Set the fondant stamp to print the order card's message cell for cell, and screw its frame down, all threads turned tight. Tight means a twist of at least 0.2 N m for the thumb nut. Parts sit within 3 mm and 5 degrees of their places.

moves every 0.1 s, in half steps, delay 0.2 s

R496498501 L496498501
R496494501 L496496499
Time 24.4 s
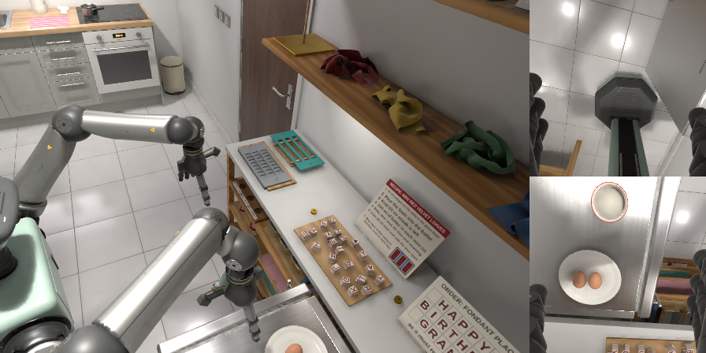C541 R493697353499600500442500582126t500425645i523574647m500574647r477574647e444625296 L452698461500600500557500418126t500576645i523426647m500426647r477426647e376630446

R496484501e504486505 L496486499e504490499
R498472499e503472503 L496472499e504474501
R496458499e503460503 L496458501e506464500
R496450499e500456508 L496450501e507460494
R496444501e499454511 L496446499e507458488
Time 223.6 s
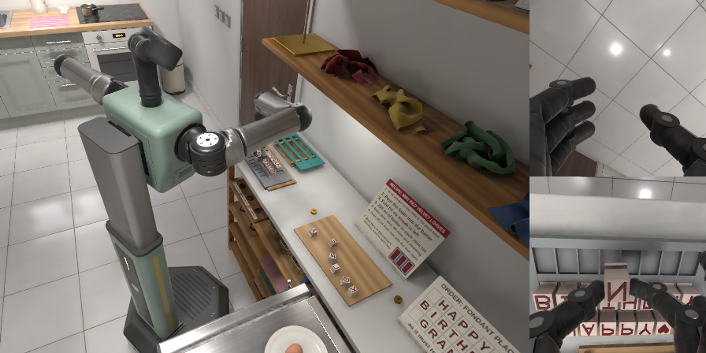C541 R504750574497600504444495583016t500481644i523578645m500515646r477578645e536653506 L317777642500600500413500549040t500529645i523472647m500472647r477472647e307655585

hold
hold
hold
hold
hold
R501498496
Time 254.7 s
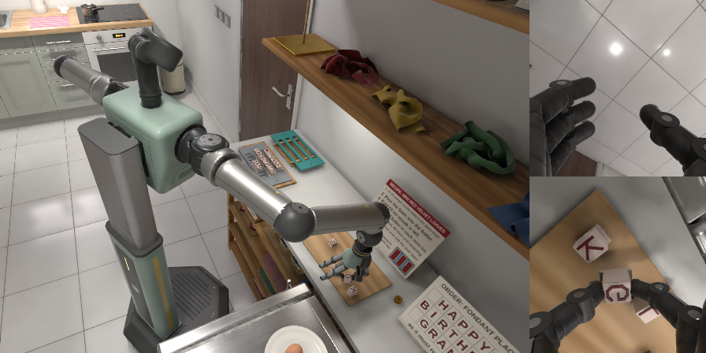C541 R584754418493600501401493508017t500481643i523588641m500516645r477591638e525659392 L317777641500600500413500549040t500529645i523472647m500472647r477472647e307656585

R514492592500490500500
R509500604500490500500
R503500607500490500500
R494498604500490500500
R483498602500490500500
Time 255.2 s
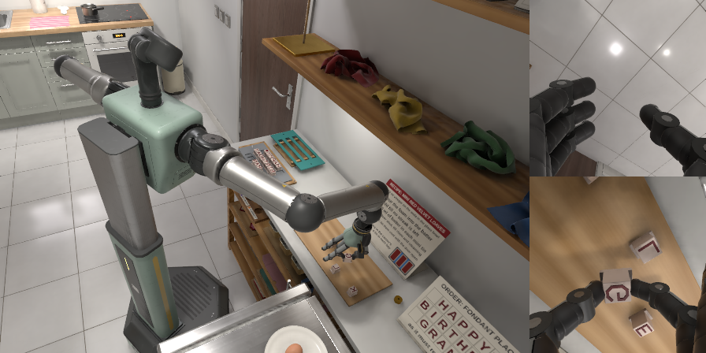C541 R587750438494600500400494501017t500481643i523585643m500516645r477585642e533658400 L317777641500600500413500549040t500529645i523472647m500472647r477472647e307656585

R475498603500490500500
R469500602500490500500
R464500600502490499500
R461498596502490499500
R453500592500490500500
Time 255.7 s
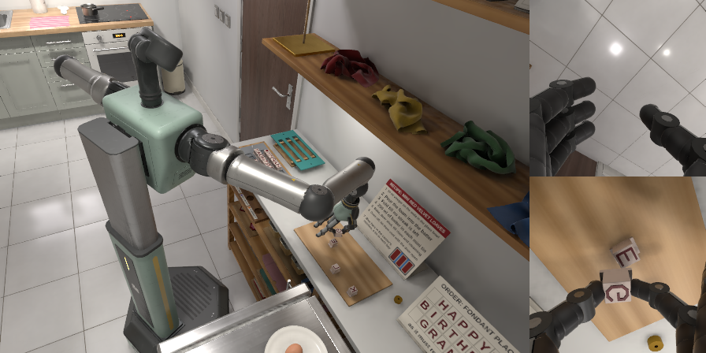C541 R582750467494600499401494492017t500481643i523585643m500516645r477585642e542662413 L317777641500600500413500549040t500529645i523472647m500472647r477472647e307656585

R450498593500490500500e527478559
R447500590501490502500e526466563
R445498591502490499500e522464569 Le500502500
R439500586500490500500e518466572
R435498585500490500500e516464577 Le505496503
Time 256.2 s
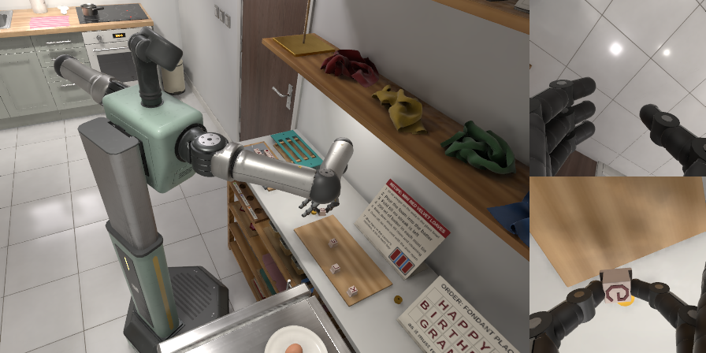C541 R570749493494600498402494482017t500481643i523585643m500516645r477585642e548659429 L317777641500600500413500549040t500529645i523472647m500472647r477472647e307656585

R432498582501490502500e512474578
R429498580502490501500e507486577
R430500576502490499500
R428498577500490500500
R428498575501490502500
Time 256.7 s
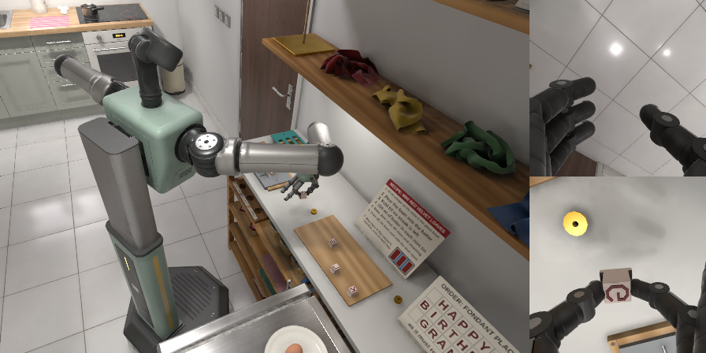C541 R552750516495600497404494473017t500481643i523585643m500516645r477585642e552651449 L317777642500600500413500549040t500529645i523472647m500472647r477472647e307655585

R426500575502490501500e489480593
R426500575500490500500e483476601
R426496577500490500500e478488598
R428500575502490501500
R429498572502490501500
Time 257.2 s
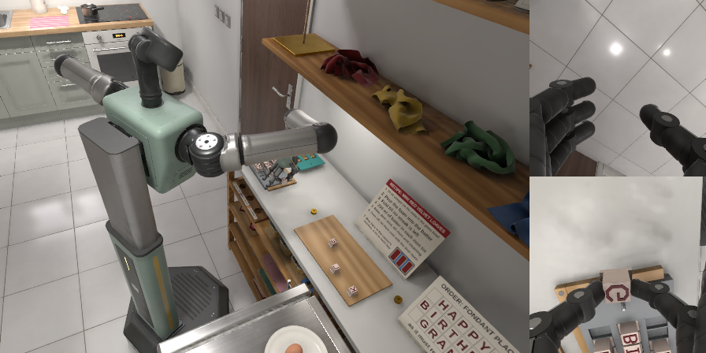C541 R532749537496600496407495464017t500481643i523585643m500516645r477585642e550648473 L317777642500600500413500549040t500529645i523472647m500472647r477472647e307655585

R434498567500490500500
R444502558500492500500
R458508543502494499500
R474512526
R490506509
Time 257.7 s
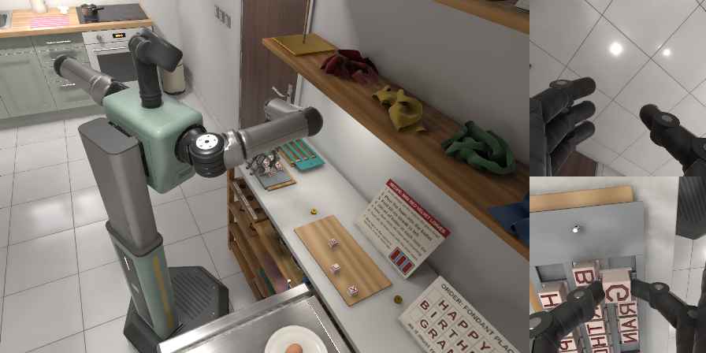C541 R514750556496600496410495456017t500481643i523585643m500516645r477585642e542649496 L317777642500600500413500549040t500529645i523472647m500472647r477472647e307655585

hold
R501498496
hold
hold
hold
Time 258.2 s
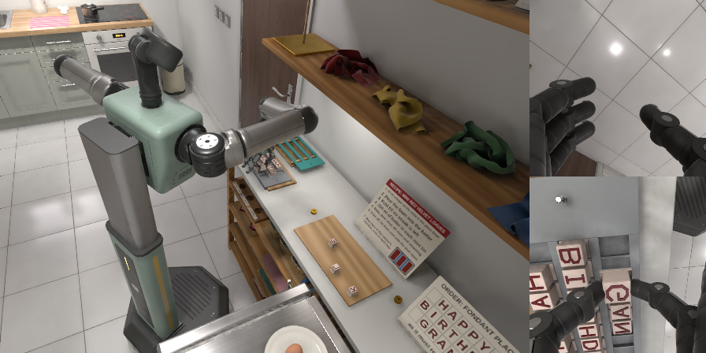C541 R510751560496600497411495455017t500481643i523585643m500516645r477585642e540651500 L317777641500600500413500549040t500529645i523472647m500472647r477472647e307655585

hold
R503500495
hold
hold
R499498498
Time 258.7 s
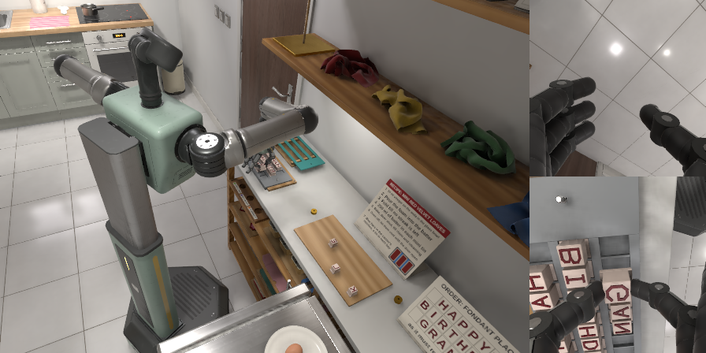C541 R511752560496600497411495455017t500481643i523585643m500516645r477585642e540651500 L317777642500600500413500549040t500529645i523472647m500472647r477472647e307655585

hold
R499502496504500499500
R500508494512500497500
R502516491517500495500
R499518490520500496500
R500518492514500498500e512508478
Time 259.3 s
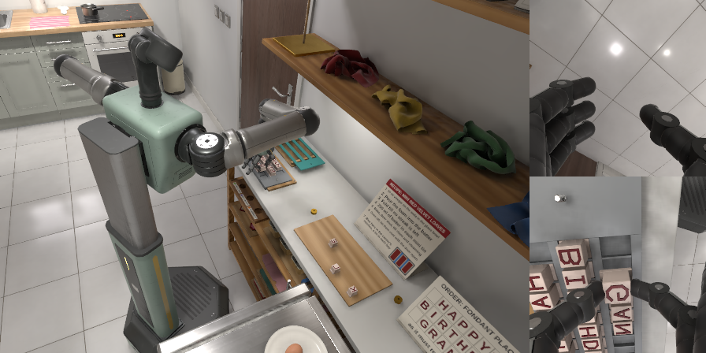C541 R511753560498600502411499455017t500481643i523585643m500516645r477585642e541651498 L317777642500600500413500549040t500529645i523472647m500472647r477472647e307655585

R501516496508500500500
R499510496
R498504494
R498502494496500501500
R499504496492500500500
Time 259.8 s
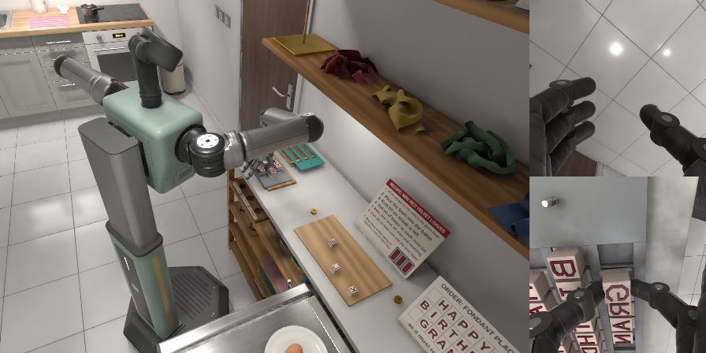C541 R510757559499599511411504455017t500481643i523585643m500516645r477585642e544654492 L317777642500600500413500549040t500529645i523472647m500472647r477472647e307655585

R501506502486500502500t500511496i500502499m500483494
R501508504480500502500t500499500i500501500m500499500
R501506504482500501500m500501500
R498502501490500501500
R499500496t500499500i500499500
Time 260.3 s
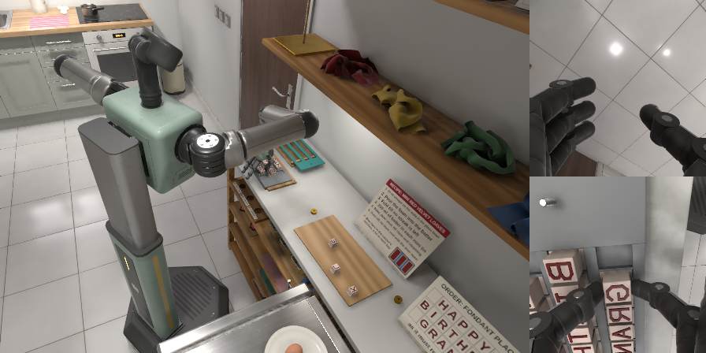C541 R510759560498600499411498454020t500480644i523585643m500517646r477585642e541654499 L317777642500600500413500549040t500529645i523472647m500472647r477472647e307655585

R501496496t500498500i500501500m500501500r500501499
R501494496t500496500i500502499m500504500r500503498
Rt500496500i500501500m500504500
Rt500496500i500502499
Rm500501500
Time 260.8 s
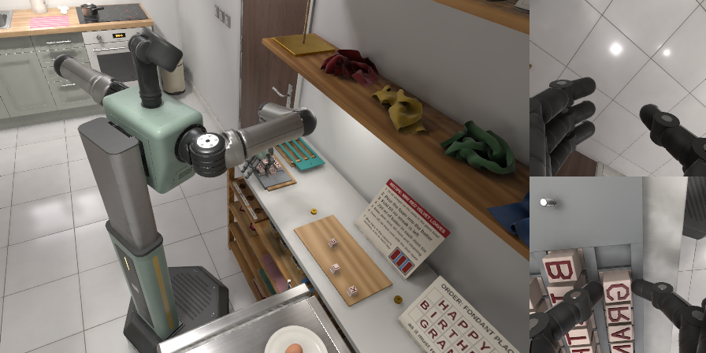C541 R510758559498600496411496455025t500478644i523586642m500520646r477586641e539654501 L317777641500600500413500549040t500529645i523472647m500472647r477472647e307655585

Ri500502499
Rt500498501
hold
hold
R499492498
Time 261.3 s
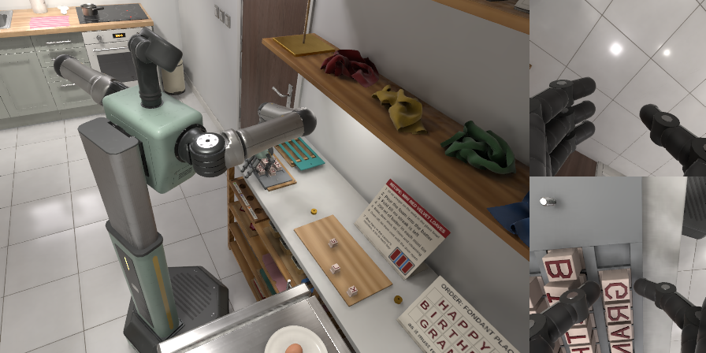C541 R510758560498600496411496455030t500475644i523587641m500522646r477588641e539654501 L317777642500600500413500549040t500529645i523472647m500472647r477472647e307655585

R499484498
R499474498t500501500
R498468494t500499500i500503498m500501500r500503498
R498466484i500509493m500502500r500509494
R496470470502500499500i500508494m500503501r500510493
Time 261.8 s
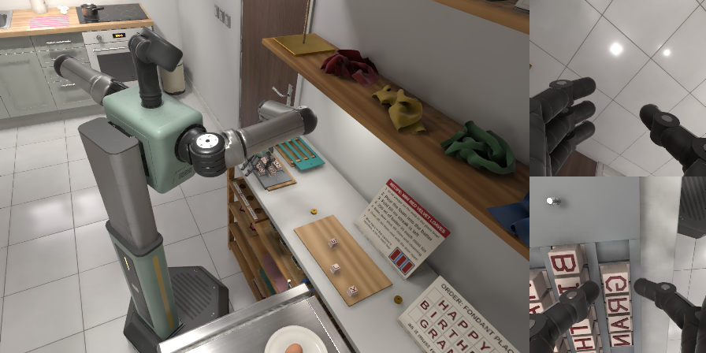C541 R510754560498600496411496455030t500474644i523587641m500522646r477588641e539652501 L317777642500600500413500549040t500529645i523472647m500472647r477472647e307655585

R491476446r500509493
R488486427503500497500t500499501i500512491r500506495
R486494421503500497500m500501500e525492447
R486498429r500504496e517492458
R489498447502500499500i500506494m500501500r500504496
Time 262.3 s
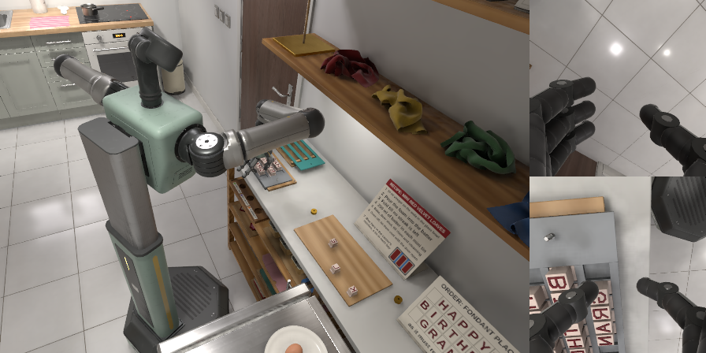C541 R508749547499600499411499455034t500473645i523595636m500525647r477598633e544649492 L317777642500600500413500549040t500529645i523472647m500472647r477472647e307655585

R493500462
R496500480
R499500490
hold
Ri500504496
